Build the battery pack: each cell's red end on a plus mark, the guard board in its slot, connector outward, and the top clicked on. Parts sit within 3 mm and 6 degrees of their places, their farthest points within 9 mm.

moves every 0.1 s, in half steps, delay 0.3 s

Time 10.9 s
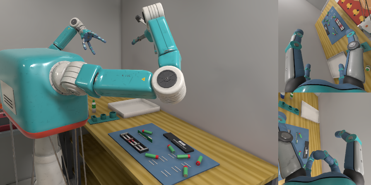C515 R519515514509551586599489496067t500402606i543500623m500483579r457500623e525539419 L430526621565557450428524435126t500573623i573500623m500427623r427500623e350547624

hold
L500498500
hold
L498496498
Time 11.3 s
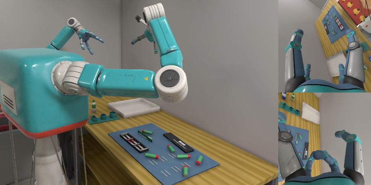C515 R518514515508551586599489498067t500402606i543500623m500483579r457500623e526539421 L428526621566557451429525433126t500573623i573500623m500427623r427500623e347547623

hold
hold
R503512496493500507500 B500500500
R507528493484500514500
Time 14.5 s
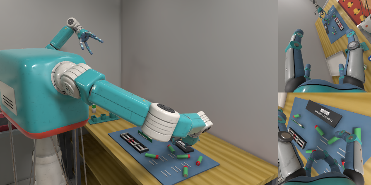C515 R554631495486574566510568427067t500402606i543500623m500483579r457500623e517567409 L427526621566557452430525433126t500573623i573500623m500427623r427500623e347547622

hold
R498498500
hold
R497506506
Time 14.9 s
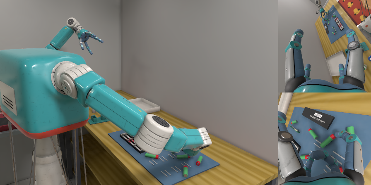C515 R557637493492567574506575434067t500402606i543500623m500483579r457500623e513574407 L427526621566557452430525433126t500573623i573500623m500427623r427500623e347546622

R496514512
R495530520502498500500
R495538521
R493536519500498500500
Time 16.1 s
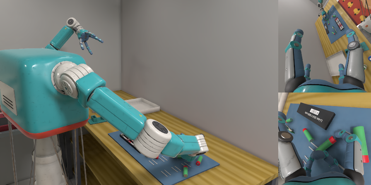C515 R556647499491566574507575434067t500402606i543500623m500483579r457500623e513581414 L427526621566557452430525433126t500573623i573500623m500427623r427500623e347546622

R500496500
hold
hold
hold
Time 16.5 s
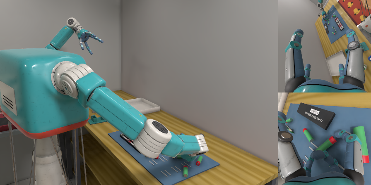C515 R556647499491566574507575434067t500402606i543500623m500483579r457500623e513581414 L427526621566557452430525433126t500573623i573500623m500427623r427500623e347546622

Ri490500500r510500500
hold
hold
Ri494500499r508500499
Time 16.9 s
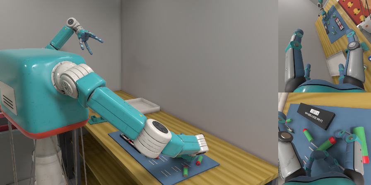C515 R556646499491566574507575434067t500402606i543500623m500483579r457500623e513581414 L427526621566557452430525433126t500573623i573500623m500427623r427500623e347546622

Ri490500498r511500498
Ri487500498r513500498
Ri487500497r514500497
Ri486500497
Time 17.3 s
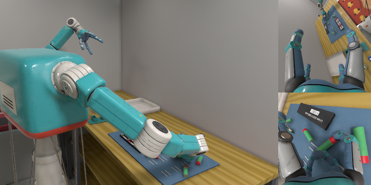C515 R556646499491566574507575434067t500402606i537500624m500483579r463500624e513581414 L427526621566557452430525433126t500573623i573500623m500427623r427500623e347547622

hold
hold
hold
Re510484501
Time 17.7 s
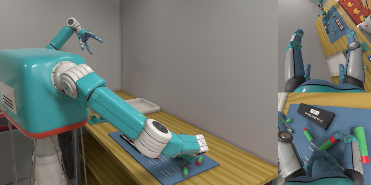C515 R556646499491566574507575434067t500402606i537500624m500483579r464500624e513581414 L427526621566557452430525433126t500573623i573500623m500427623r427500623e347547622

Re521468505
Re521464505
R500498500e519468507
Re519468509
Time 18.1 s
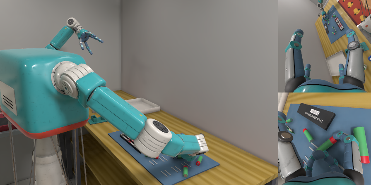C515 R556646499491566574507575434067t500402606i537500624m500483579r464500624e515577415 L427526621566557452430525433126t500573623i573500623m500427623r427500623e347546622

Re519470511
Re516472512
R500496500e514474512
R500494498e514474512
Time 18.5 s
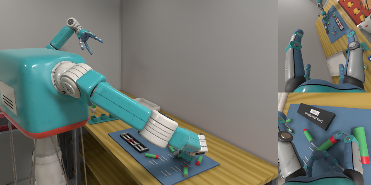C515 R556647499491566574507575434067t500402606i537500624m500483579r464500624e518572416 L427526621566557452430525433126t500573623i573500623m500427623r427500623e347547622

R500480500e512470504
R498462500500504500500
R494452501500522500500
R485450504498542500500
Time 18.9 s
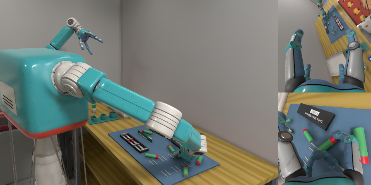C515 R556646499491567574507575434067t500402606i537500624m500483579r464500624e521566418 L427526621566557452430525433126t500573623i573500623m500427623r427500623e347546622

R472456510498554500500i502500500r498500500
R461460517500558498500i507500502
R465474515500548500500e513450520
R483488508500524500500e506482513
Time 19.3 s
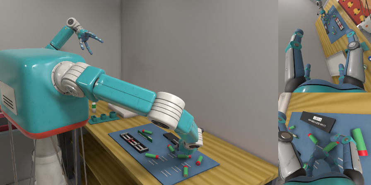C515 R554637500507567574493574433067t500402606i525500621m500483579r475500621e523552413 L427526621566557452430525433126t500573623i573500623m500427623r427500623e347546622

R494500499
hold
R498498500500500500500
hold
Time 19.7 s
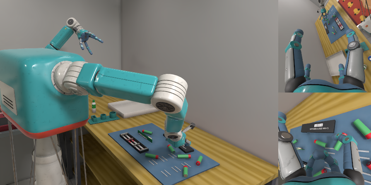C515 R549633502526567569475574437067t500402606i532500623m500483579r468500623e524545415 L427526621566557452430524433126t500573623i573500623m500427623r427500623e346546622

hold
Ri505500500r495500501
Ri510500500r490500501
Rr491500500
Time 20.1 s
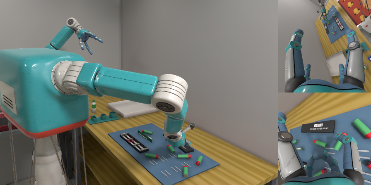C515 R549633502527567569475574437067t500402606i533500623m500483579r467500623e524545416 L427526621566557452430525433126t500573623i573500623m500427623r427500623e346546622

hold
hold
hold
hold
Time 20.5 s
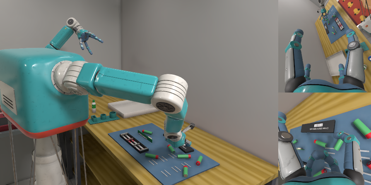C515 R549633502527567569475574437067t500402606i540500623m500483579r460500624e524545416 L427526621566557452430525433126t500573623i573500623m500427623r427500623e346546622

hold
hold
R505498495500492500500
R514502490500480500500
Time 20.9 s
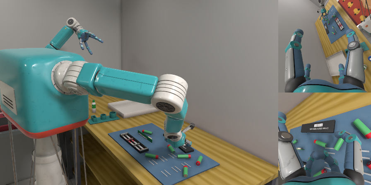C515 R549633502527567569475574437067t500402606i542500623m500483579r457500623e525545416 L427526621566557452430525433126t500573623i573500623m500427623r427500623e346546622

R521504483502466500500
R525506479502454500500
R528508476500448498500
R527506480500448498500
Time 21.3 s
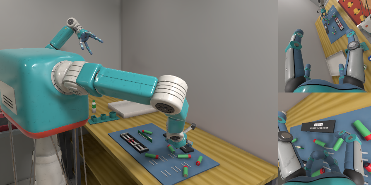C515 R551633501519567571482574435067t500402606i542500623m500483579r457500623e523548413 L427526621566557452430525433126t500573623i573500623m500427623r427500623e346546622

R521504483502460500500
R514502488502472502500
R505500493
R500498498500496500500
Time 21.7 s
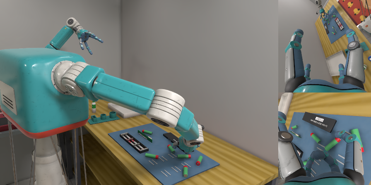C515 R556635497496567574504574433067t500402606i542500623m500483579r457500623e522556412 L427526621566557452430525433126t500573623i573500623m500427623r427500623e346546622

hold
hold
R498506502500502500500
R497518506500506500500
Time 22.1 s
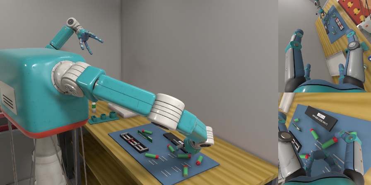C515 R558636496486566574512575435067t500402606i542500623m500483579r457500623e522559415 L427526621566557452430525433126t500573623i573500623m500427623r427500623e346546622

R495534509500512500500
R492542511498518500500
R492538511500514500500
R497526508500508500500
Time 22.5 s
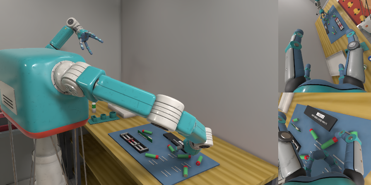C515 R557638496487566574511575435067t500402606i542500623m500483579r457500623e522561416 L427526621566557452430525433126t500573623i573500623m500427623r427500623e346546622

R499512504500504500500
hold
hold
hold
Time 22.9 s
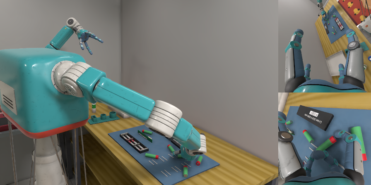C515 R557646499494567574504575434067t500402606i542500623m500483579r457500623e521566417 L427526621566557452430525433126t500573623i573500623m500427623r427500623e346546622

Ri491500500r510500500
hold
Rr508500500
Ri493500500r507500500
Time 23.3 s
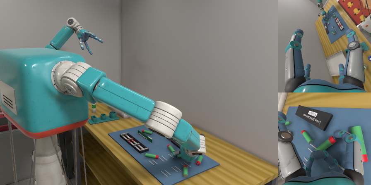C515 R557647499495567574504575433067t500402606i542500623m500483579r457500623e521566417 L427526621566557452430525433126t500573623i573500623m500427623r427500623e346546622

Ri489500499r511500499
Ri487500497r512500498
Ri486500497r514500497
hold
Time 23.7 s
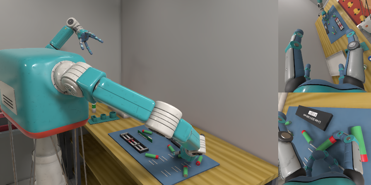C515 R557647499494567574504575433067t500402606i537500624m500483579r463500624e521566417 L427526621566557452430525433126t500573623i573500623m500427623r427500623e346546622

hold
R498480500
R496460499500504500500
R487440504498518498500
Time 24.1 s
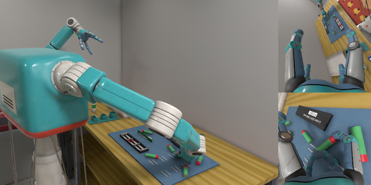C515 R557647499494567574504575433067t500402606i537500624m500483579r464500624e521566417 L427526621566557452430525433126t500573623i573500623m500427623r427500623e346546622

R472434512498534500500
R453446519500544500500
R438464525500546500500e519424523
R429478528500548500500e521442539
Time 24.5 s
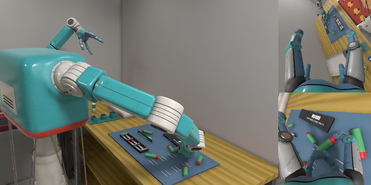C515 R556640499499567574500574433067t500402606i537500624m500483579r464500624e522559414 L427526621566557452430525433126t500573623i573500623m500427623r427500623e346546622

R423492527498552502500
R417498530498554502500
R413500532496554499500
R410500536496550499500
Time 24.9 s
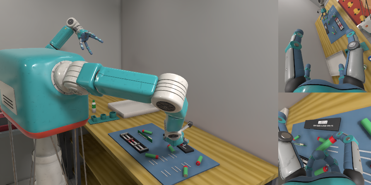C515 R544631505524567570478574436067t500402606i537500624m500483579r464500624e525543417 L427526621566557452430525433126t500573623i573500623m500427623r427500623e346546622

R407500539498546500500
R406506537500542500500
R406516537500536500500
R421520531498526500500e470574593
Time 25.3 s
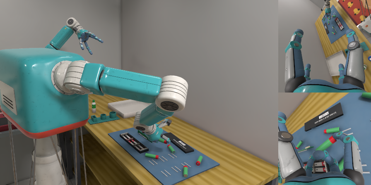C515 R524632513549569553452572450067t500402606i537500624m500483579r464500624e528555437 L427526621566557452430525433126t500573623i573500623m500427623r427500623e346546622

R444520522498516500500
R470514512500508500500
R487506504500504500500
R498498500
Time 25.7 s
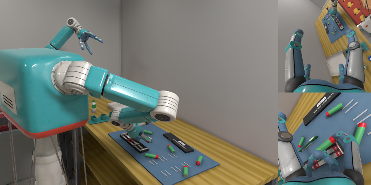C515 R507635519559570540442572461067t500402606i537500624m500483579r464500624e525568453 L427526621566557452430525433126t500573623i573500623m500427623r427500623e346546622

hold
hold
hold
R500502500
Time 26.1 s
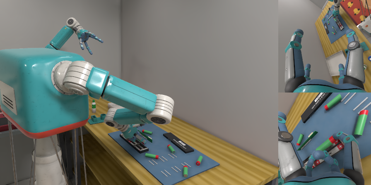C515 R504637521561570537441571463067t500402606i537500624m500483579r464500624e522572457 L427526621566557452430525433126t500573623i573500623m500427623r427500623e346546622

R500510500
R498520500
R498524500
R498522498
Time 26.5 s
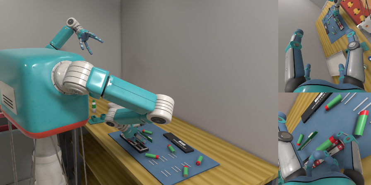C515 R504637521561570537441572463067t500402606i537500624m500483579r464500624e522572457 L427526621566557452430525433126t500573623i573500623m500427623r427500623e346546622

R498514498502498500500
R500506500
hold
hold
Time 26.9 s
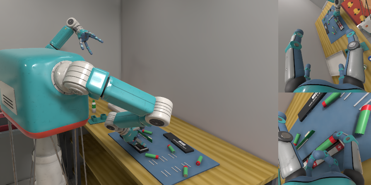C515 R504642521561570537441572463067t500402606i537500624m500483579r464500624e521575457 L427526621566557452430525433126t500573623i573500623m500427623r427500623e346546622

hold
Ri509500500r491500500
Ri512500500r488500500
Ri512500500r488500500
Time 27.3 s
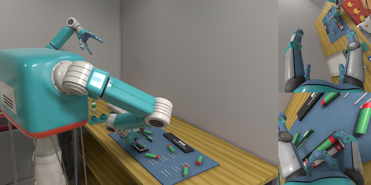C515 R504644521561570539441572463067t500402606i537500624m500483579r464500624e521575457 L427526621566557452430525433126t500573623i573500623m500427623r427500623e346546622

Ri505500499r495500499
Ri498500499r502500499
Ri496500499r504500499
hold
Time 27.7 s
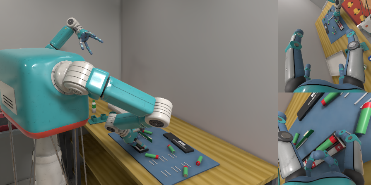C515 R504643521561570539441572463067t500402606i546500624m500483579r454500624e521575457 L427526621566557452430525433126t500573623i573500623m500427623r427500623e346546622

Ri498500500
hold
hold
R498482498
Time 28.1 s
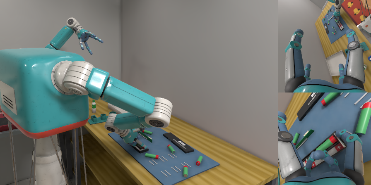C515 R504643521561570539441572463067t500402606i544500623m500483579r456500623e521575457 L427526621566557452430525433126t500573623i573500623m500427623r427500623e346546622

R501468494
R512472475496500497500
R522486459495500495500
R525498455495500495500
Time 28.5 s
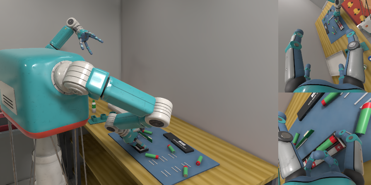C515 R504642521561570539441572463067t500402606i543500623m500483579r456500623e521575457 L427526621566557452430525433126t500573623i573500623m500427623r427500623e346546622

R520506460494500497500
R509516477
R503520492
R500522498
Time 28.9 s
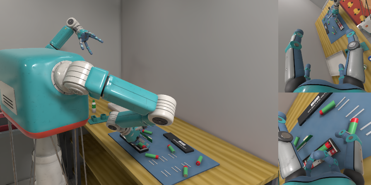C515 R508639514562569536443572461067t500402606i543500623m500483579r456500623e524571451 L427526621566557452430525433126t500573623i573500623m500427623r427500623e346546622

R500522498r500500501
R502516498
Rr500500502
Rr500500502
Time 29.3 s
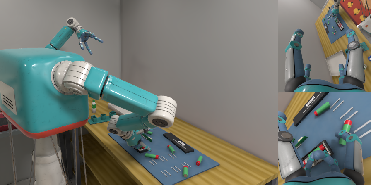C515 R509643511562569536443572460067t500402606i543500623m500483579r457500622e523572449 L427526621566557452430525433126t500573623i573500623m500427623r427500623e346546622

Rr501500502
Rr500500502
Rr498500502
R500494500r495500501
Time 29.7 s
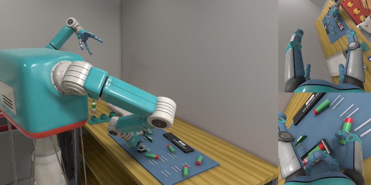C515 R508644511562570537443572460067t500402606i543500623m500483579r459500623e523573448 L427526621566557452430525433126t500573623i573500623m500427623r427500623e346546622

R500478500r493500500
R500462502r493500498
R498466502498500498500r499500498
R498482502497500495500r503500499
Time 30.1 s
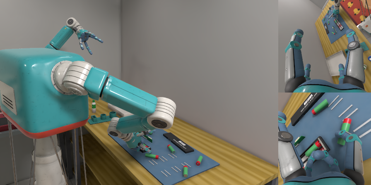C515 R509645511562570536443572460067t500402606i543500623m500483579r458500625e523573449 L427526621566557452430525433126t500573623i573500623m500427623r427500623e346546622

R497496504
R500504502498500498500
R498512500
R498520500498498500500r501500500
